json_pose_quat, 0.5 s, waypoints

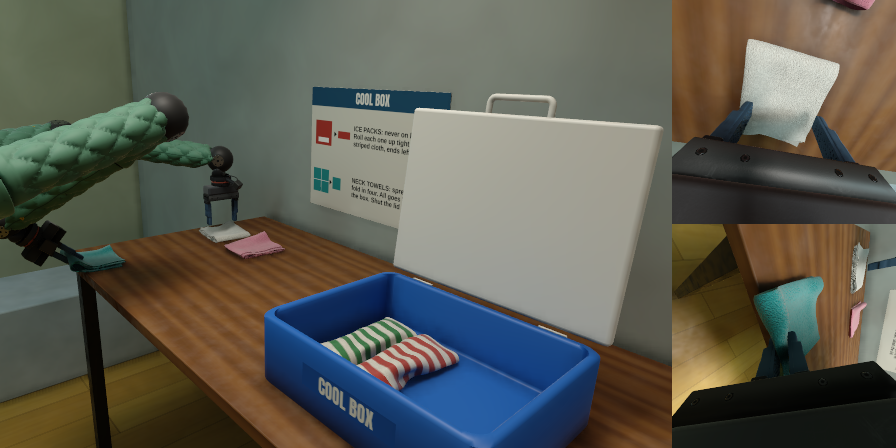R 486 80 25, 75 -11 -65, 64 -9 76, 12. L 968 50 58, 0 -1 -100, -98 18 0, 84. Camera -76 -1317 525, 74 61 -27, 64 -77 3
{"right": {"position": [0.486, 0.080, 0.025], "rotation": [0.318, 0.685, 0.596, 0.273], "gripper": 0.012}, "left": {"position": [0.968, 0.050, 0.058], "rotation": [0.001, 0.642, -0.767, 0.003], "gripper": 0.084}}

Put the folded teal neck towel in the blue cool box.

{"right": {"position": [0.538, 0.050, 0.153], "rotation": [0.176, 0.743, 0.627, 0.151], "gripper": 0.006}, "left": {"position": [0.968, 0.049, 0.058]}}
